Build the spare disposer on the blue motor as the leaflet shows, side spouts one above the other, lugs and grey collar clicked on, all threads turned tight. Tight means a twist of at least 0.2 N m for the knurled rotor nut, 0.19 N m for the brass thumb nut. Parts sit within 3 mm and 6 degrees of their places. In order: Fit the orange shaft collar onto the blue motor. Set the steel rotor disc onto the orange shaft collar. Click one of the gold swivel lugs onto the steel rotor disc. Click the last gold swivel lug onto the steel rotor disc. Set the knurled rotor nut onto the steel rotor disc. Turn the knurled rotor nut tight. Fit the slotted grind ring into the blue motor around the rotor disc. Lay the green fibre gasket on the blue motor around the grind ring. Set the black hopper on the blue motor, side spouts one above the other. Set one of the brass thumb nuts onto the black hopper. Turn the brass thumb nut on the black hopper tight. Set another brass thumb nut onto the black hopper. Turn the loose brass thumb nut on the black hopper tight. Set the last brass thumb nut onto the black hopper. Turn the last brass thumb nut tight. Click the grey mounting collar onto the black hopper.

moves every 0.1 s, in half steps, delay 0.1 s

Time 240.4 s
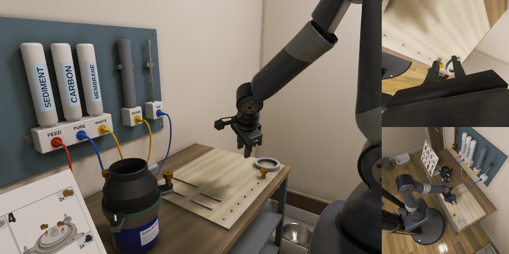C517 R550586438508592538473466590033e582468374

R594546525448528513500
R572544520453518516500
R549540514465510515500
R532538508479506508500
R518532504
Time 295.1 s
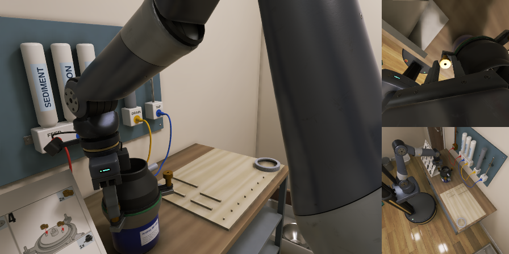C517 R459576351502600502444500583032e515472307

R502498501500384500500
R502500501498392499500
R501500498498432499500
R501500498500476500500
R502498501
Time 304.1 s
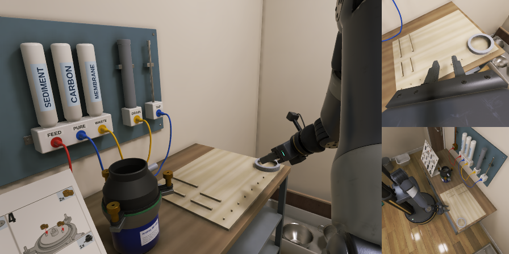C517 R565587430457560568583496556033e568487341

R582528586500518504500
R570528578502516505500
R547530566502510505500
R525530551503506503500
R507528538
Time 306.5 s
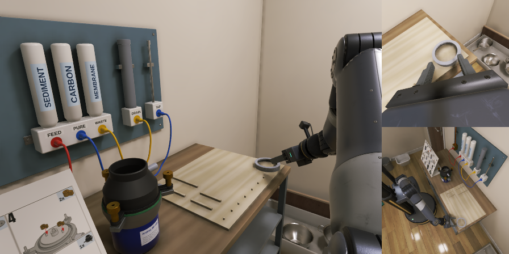C517 R582600453463557573589500545069e577507356

R498500499500500500540
R498500499500500500532
R499498497
hold
hold
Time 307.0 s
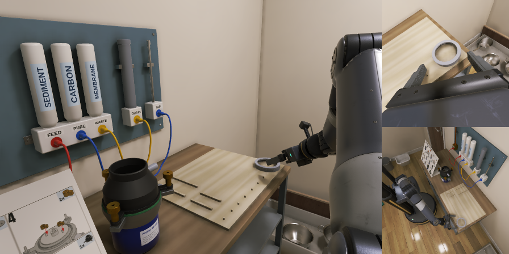C517 R582600453463557573589500545110e577507356

hold
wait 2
R492508514
R485518528
R481526537
R479528541
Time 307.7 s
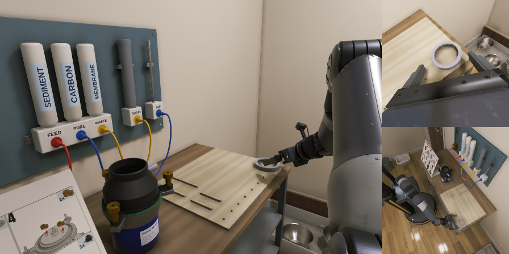C517 R580602458463557573589500545110e576510358

R478526538
R483524532
R487520523
R492514514
R495508506
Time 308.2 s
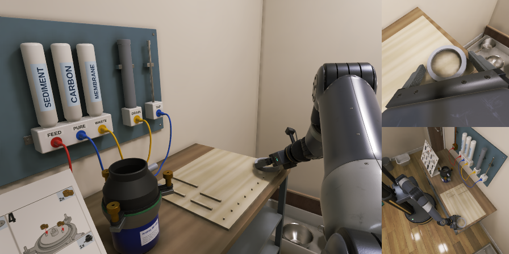C517 R575610467463557573589500545110e573520365

R498504504
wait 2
R499498497
hold
R499498497500500500460
R499498497500500500460
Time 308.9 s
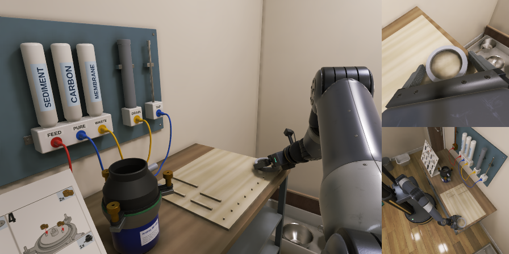C517 R575611468463557573589500545108e573521365

R501498498500500500460
R500498500500500500490
R498498499500500500490
R499498497503500499490
R499498497
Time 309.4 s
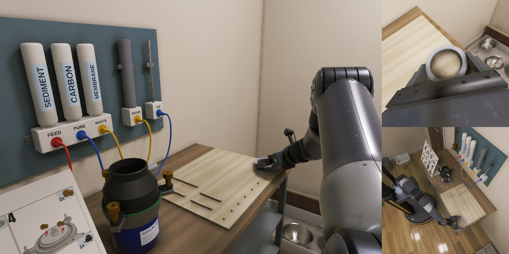C517 R575611468463557573589501545098e573521365

R499498497500500500500
hold
hold
R500498500
hold
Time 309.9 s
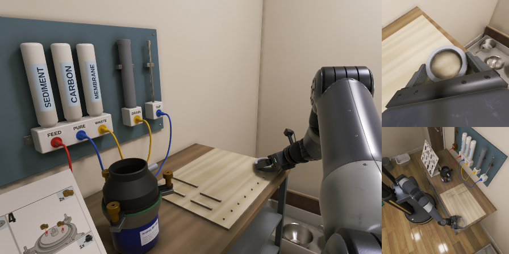C517 R575611468463557573589500545098e573521365

hold
hold
R499478497
R498456495
R487432485501496498500
R471422471500490500500
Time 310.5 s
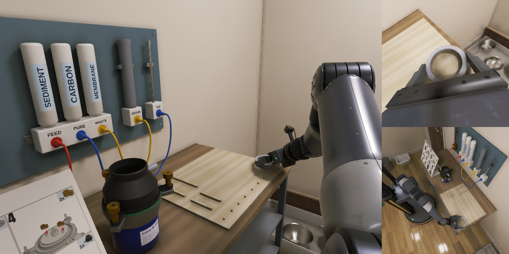C517 R575605467463557573589500545098e572515363

R447424447499482502500
R426436426495476502500
R412446414493474501500
R408454407493472501500
R407456405496470500500
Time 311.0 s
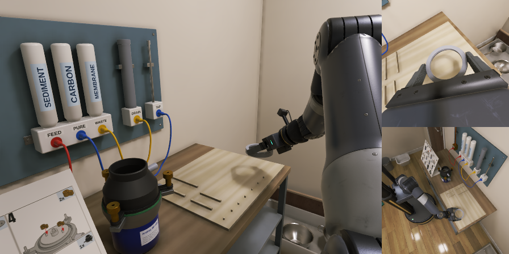C517 R560588452452559565581502559098e566499354

R407454405496470500500
R409454406496470498500
R409456406498470499500
R407456405500470500500
R409454406500470500500
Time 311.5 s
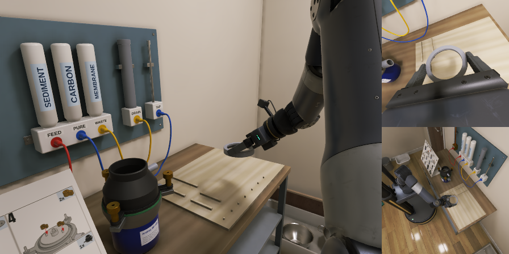C517 R535576427437561548562503578098e556482339

R411454406500470500500
R411454406502470501500
R411454406502470501500
R409454406503470503500
R410454408503472503500
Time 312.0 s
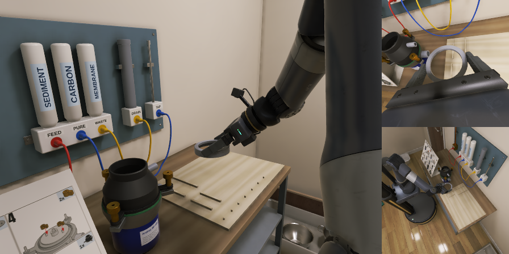C517 R510563402426561530539502592098e547472322

R410454408503472503500
R416458413503476503500
R424464421502480505500
R434478441500484504500
R444494459499490502500
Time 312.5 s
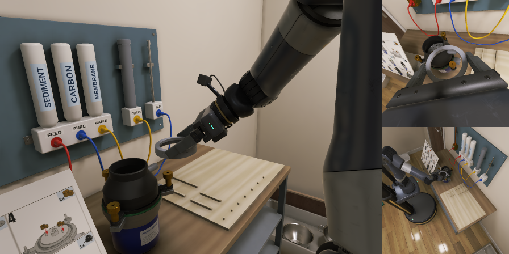C517 R485552377419557513516500599098e541466303

R457506478
R469512490500498500500
R481512498
R491508500
R498504499
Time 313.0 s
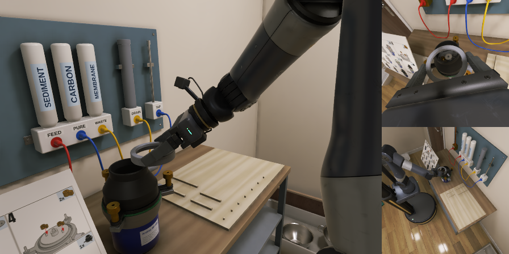C517 R476554372419557510512500599098e539466304

hold
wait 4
R502500501
hold
hold
hold
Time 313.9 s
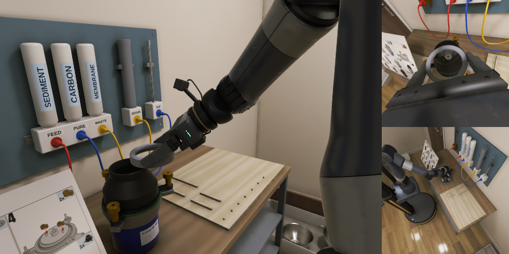C517 R476554373419557510512500599098e539466304

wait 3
R486500502
R472500505
R459502508
R454502510
R452504509
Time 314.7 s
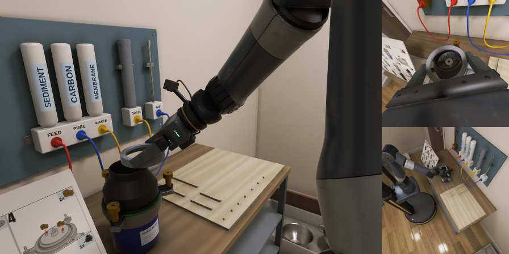C517 R467555374419557510512500599098e536467307

R457506507
R470514504
R486518502
R497514501
R500508500
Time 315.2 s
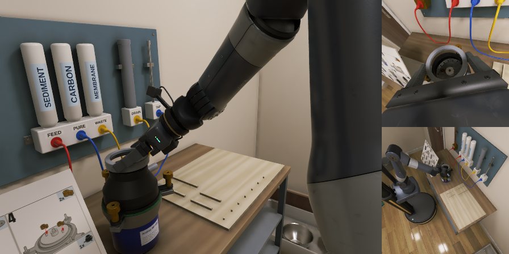C517 R460558375419557510512500599098e533469311

hold
hold
hold
R501502498
R501506498
R500508500
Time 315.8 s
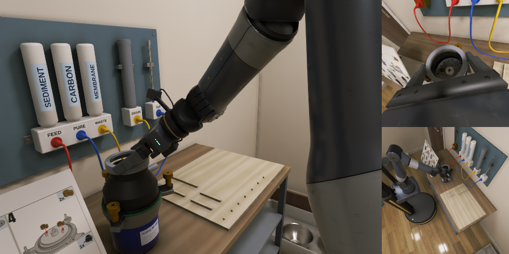C517 R460560375419557510512500599098e532469312

R500510500
R503510499
R500510500
R500508500
R500510500
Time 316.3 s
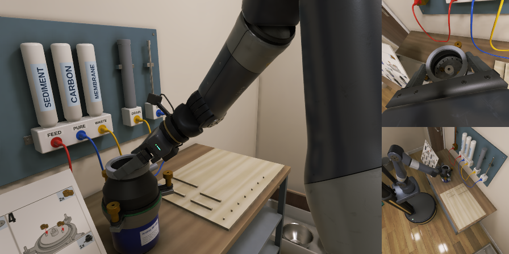C517 R460562375419557510512500599098e532469314

R500510500
R500516500
R500520500
R500524500
R500526500
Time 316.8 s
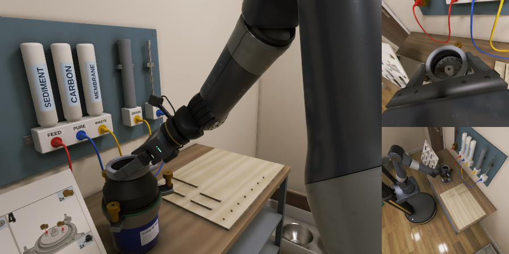C517 R460563375418556510512500599098e531470315

R499500502500500500500
R499500502499500497500
hold
hold
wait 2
R500500500500500500500
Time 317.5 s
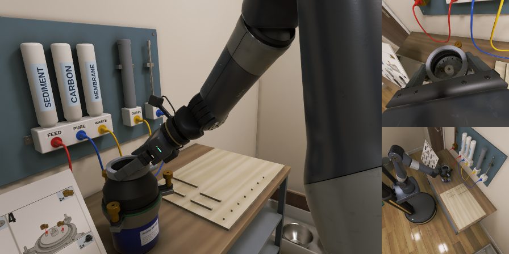C517 R460563375418556510512500599098e532470315

hold
hold
hold
R500500500500500500512
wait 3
R502498501
R503482499499498497500
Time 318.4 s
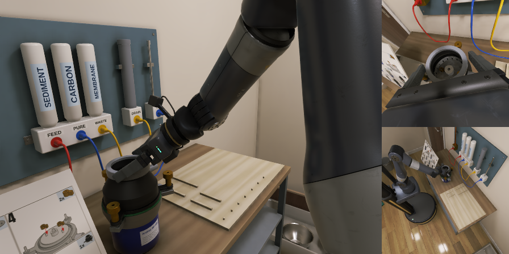C517 R460563375418556510512500599110e531470315

R506458496498494499500
R531444494499494502500
R562440493
R584442490500502500500
R593448490501504498500
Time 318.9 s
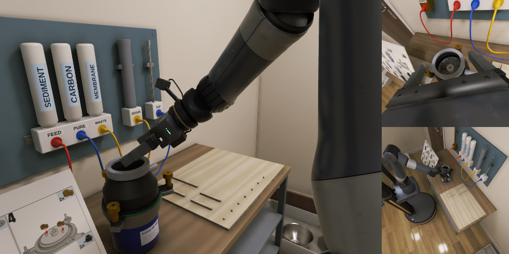C517 R467552374417556507509501600110e537467307

R588456490501504498500
R570466490501504498500
R551474495499502497500
R535482496
R521490498
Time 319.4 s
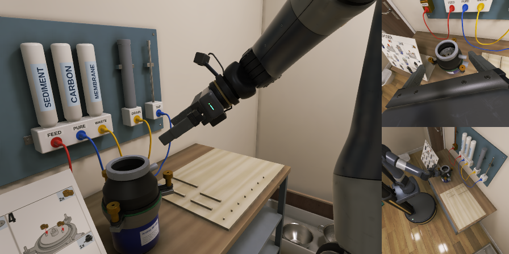C517 R489540372419557510512500599110e543465293

R512494499501500498500
R507496499
hold
hold
hold
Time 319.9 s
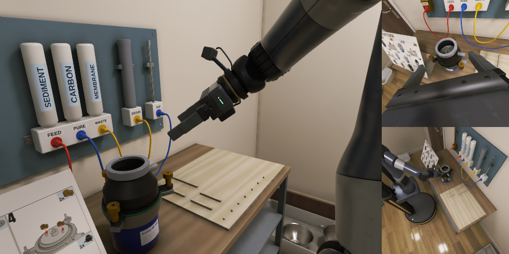C517 R491539371419558510512500599110e543464292

hold
hold
hold
hold
hold
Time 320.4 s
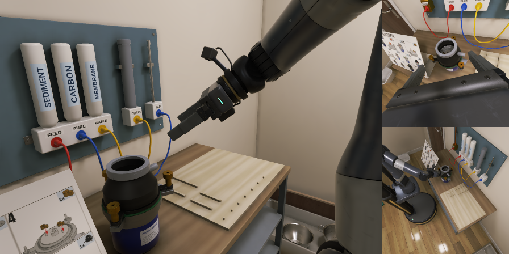C517 R491539371419558510512500599110e543464292

R500500500
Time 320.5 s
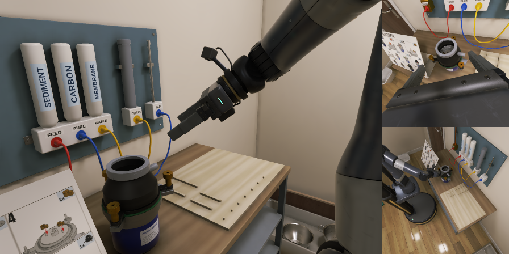C517 R491539371419558510512500599110e543464292

done
